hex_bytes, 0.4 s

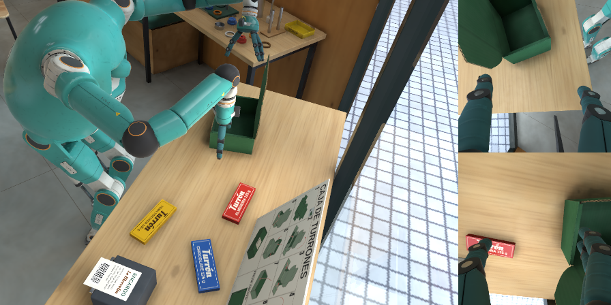R 61 824 893, 4 100 -1, 12 0 99, 126, tips 0 -75 145, 12 74 147, -12 74 147. L 137 777 1340, -4 87 -50, -87 22 45, 126, tips 0 75 145, 12 -73 149, -12 -74 147. Base. Camera 959, 7 70 71, 100 -10 0

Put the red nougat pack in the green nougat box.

8257767E9811826CBF2BE8008BE7FF8007507F580074C7F88128127CA7497E5A552AE8007388068008D98198008C9805800800800
